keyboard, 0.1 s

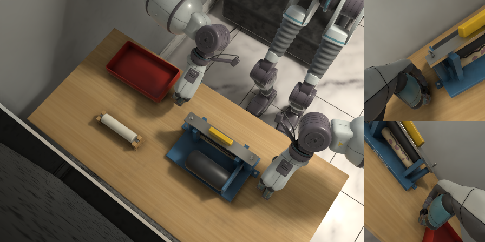R -75 1102 557, -31 94 16, -49 -1 -87, 11, tips 22 37 153, 23 80 155, 9 55 79. L 200 1121 257, 0 100 0, 61 0 79, 21, tips 21 -36 153, 30 -79 155, 6 -77 154. Base. Camera 1142, -6 92 38, 100 7 0

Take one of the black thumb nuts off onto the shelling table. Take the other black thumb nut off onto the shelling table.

R> d1 f1 w1 i2 j3 x11 L> x15
